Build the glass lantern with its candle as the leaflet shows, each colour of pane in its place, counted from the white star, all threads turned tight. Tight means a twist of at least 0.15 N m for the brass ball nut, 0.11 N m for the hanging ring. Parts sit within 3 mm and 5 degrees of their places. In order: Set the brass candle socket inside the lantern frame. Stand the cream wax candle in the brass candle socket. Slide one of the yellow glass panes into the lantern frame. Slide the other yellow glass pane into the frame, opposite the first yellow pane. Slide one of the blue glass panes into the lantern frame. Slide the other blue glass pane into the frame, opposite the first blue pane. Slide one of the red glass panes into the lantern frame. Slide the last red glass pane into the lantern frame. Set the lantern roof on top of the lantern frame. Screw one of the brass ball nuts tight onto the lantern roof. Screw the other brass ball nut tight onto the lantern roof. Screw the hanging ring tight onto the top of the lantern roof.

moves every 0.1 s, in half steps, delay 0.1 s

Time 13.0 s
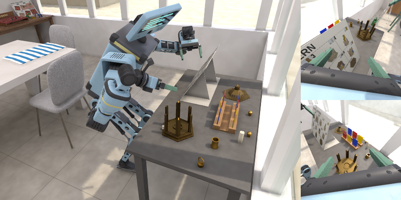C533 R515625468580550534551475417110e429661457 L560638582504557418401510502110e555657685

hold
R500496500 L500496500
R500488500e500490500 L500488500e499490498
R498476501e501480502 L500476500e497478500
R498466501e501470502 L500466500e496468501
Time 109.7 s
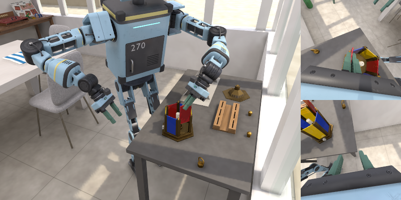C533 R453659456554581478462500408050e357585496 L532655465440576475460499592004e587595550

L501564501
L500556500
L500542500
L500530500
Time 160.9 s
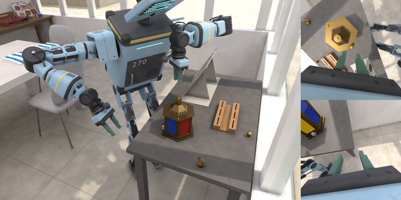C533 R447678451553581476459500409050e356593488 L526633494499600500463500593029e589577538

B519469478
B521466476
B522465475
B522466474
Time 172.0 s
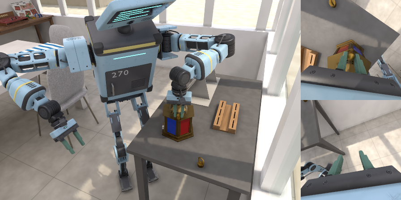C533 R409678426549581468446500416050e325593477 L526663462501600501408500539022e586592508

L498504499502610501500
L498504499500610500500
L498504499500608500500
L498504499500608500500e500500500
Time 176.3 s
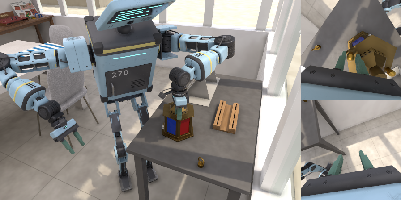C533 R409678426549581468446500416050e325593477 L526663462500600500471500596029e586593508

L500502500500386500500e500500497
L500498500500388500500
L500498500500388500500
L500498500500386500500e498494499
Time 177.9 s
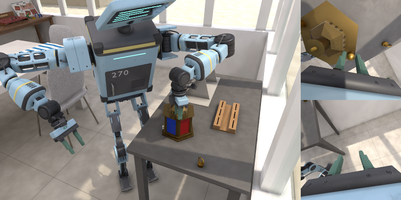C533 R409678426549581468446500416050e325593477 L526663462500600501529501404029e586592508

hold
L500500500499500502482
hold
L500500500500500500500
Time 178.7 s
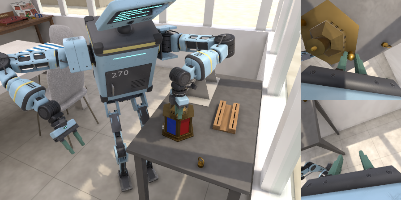C533 R409678426549581468446500416050e325593477 L526663462500600501513501401022e586592508

L500500500500610500500
L500500500501614498500
L500500500501614498500
L500500500500614500500e498498499
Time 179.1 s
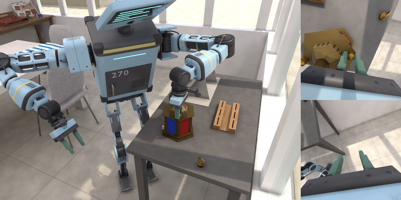C533 R409678426549581468446500416050e325593477 L526663462500600501444501417022e586592508

L500500500500612500500
L498500499500614500500
L498500499500614500500e500498500
L498500499500612500500
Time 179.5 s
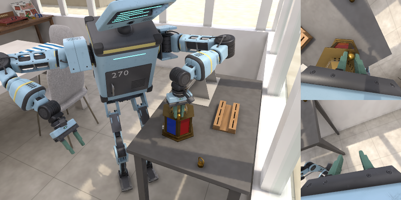C533 R410678426549581468446500416050e325593477 L526663462500600501400500497022e586592508

L498500499500612500500
L498500499500614500500
L498500499500614500500e500498500
L498502499500614500500
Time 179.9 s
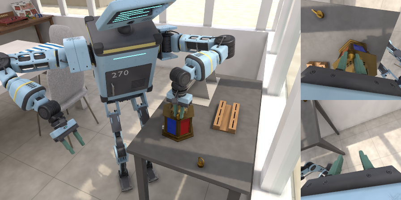C533 R410678426549581468446500416050e325593477 L526663462500600501423499564022e586593508

L498502499500614500500
L498502499500614500500
L498502499500612500500e500496500
L497502500500612500500
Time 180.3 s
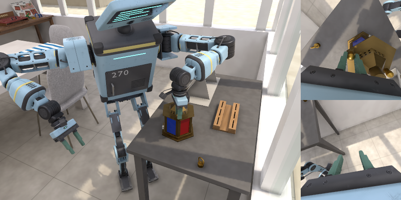C533 R409678426549581468446500416050e325593477 L526663462500600501496499600022e586594508

L497502500500614500500
L497502500500614500500
L497502500500614500500e500498500
L497502500500614500500
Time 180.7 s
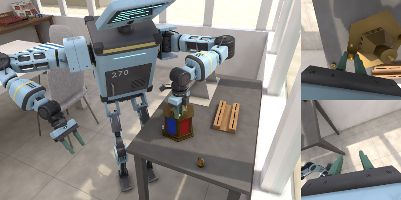C533 R410678426549581468446500416050e325593477 L526663462500600501579500562022e586593508

L497502500500614500500
L497502500500612500500
L499502502501612498500e498502496
L499502502501614498500
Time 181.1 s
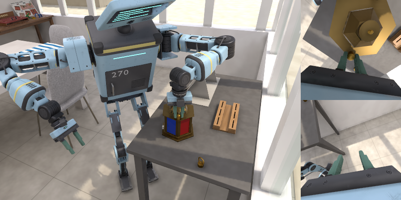C533 R409678426549581468446500416050e325593477 L526663462500600501600500494022e586594508

L499502502501614498500e500496500
L499502502500596500500
L499502502500554500500
hold
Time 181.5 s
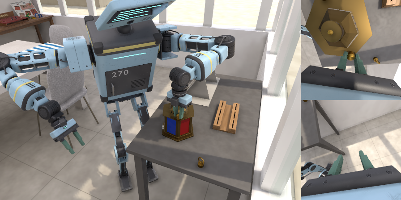C533 R409678426549581468446500416050e325593477 L526663462500600501568501427022e586594508

hold
L500500500500500500500
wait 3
L500500500500500500510
L500500500500500500507
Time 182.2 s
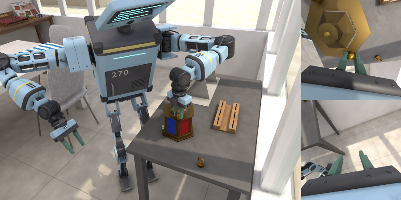C533 R409678426549581468446500416050e325593477 L526663462500600501567501426023e586594508

L500500500500498500500
L500500500500470500500
L500500500500428500500
L500502500500400500500
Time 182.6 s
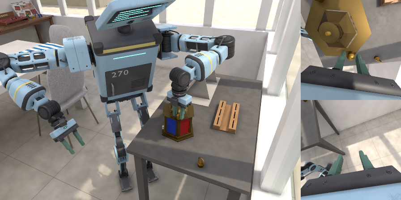C533 R409678426549581468446500416050e325593477 L526663462500600501578501437029e586594508

L500502500500390500500e500494500
L500500500500388500500
L500498500500388500500
L500500500499388502500
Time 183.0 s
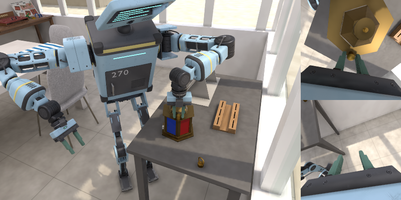C533 R409678426549581468446500416050e325593477 L526663462500600501600500503029e586593508

L500500500499386502500e498500499
L499500502500386500500
L499500502500386500500
L500500500500388500500e498498499
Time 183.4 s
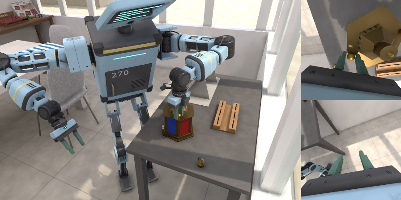C533 R409678426549581468446500416050e325593477 L526663462500600501556499583029e586594508

L501502498500388500500
L501500498497388500500
L500500500497386500500e500494503
L499500502500386500500
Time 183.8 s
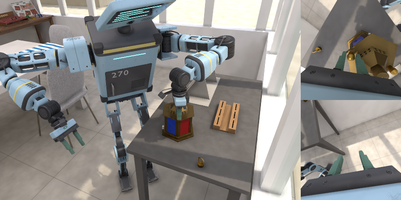C533 R409678426549581468446500416050e325593477 L526664462500600500477500597029e586594508

L498498499500388500500
L500502500500388500500
L500500500499386502500e500498500
L500500500499386502500
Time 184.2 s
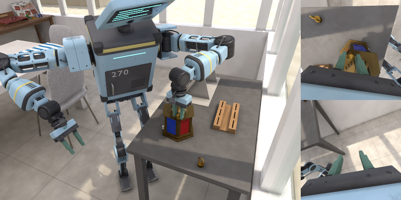C533 R409678426549581468446500416050e325594477 L526663462500600501418500557029e586594508

L500500500500388500500
L500498500500388500500e500496500
L500500500500386500500
L500500500500386500500
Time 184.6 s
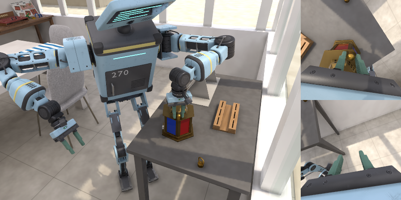C533 R409678426549581468446500416050e325593477 L526663462500600501406500467029e586593508

L500500500500388500500e500498500
L500500500500388500500
L500500500500386500500
L500500500500386500500e500496500
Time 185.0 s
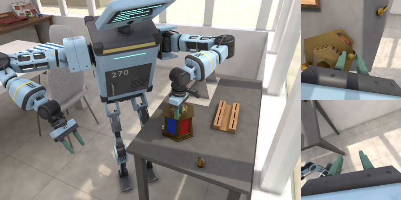C533 R409678426549581468446500416050e325593477 L526663462500600501461501408029e586593508

L500500500498388499500
L500500500498412499500
L500500500500456500500
hold
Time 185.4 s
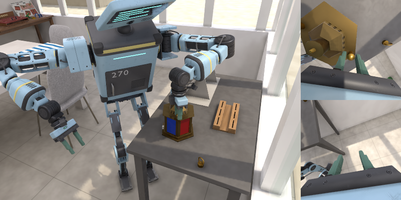C533 R409678426549581468446500416050e325593477 L526663462501600501530500405029e586593508

hold
L500500500500500500482
hold
hold
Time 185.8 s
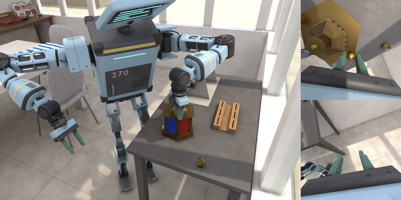C533 R409678426549581468446500416050e325593477 L526663462500600501532501405023e586593508

hold
L500502500500526500500
L500502500500570500500e500500500
L500502500500602500500
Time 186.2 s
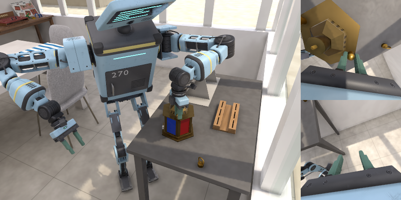C533 R409678426549581468446500416050e325593477 L526663462500600501519501402022e586593508

L500502500500612500500e498500499
L500502500500614500500
L500502500500614500500
L500502500501614498500e498498499
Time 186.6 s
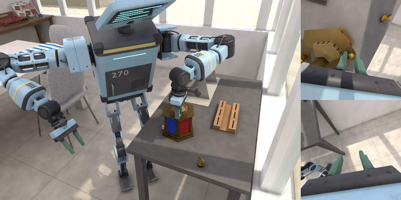C533 R409678426549581468446500416050e325593477 L526663462500600500449500414022e586593508

L500502500501612498500
L498502499501612498500
L498502499500612500500
L498502499500614500500e498498499
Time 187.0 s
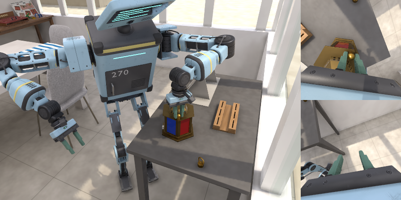C533 R409678426549581468446500416050e325594477 L526663462500600501401500490022e586594508

L498502499500614500500
L498502499500614500500
L498502499501614498500
L498502499501612498500e498498496
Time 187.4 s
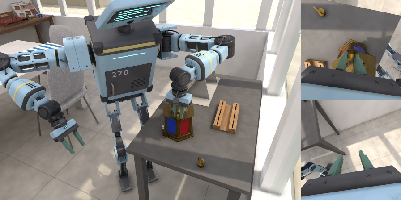C533 R409678426549581468446500416050e325594477 L526663462500600500420500559022e586594508

L498502499500612500500
L498502499500614500500
L497502500502614501500e498500499
L497502500502612501500
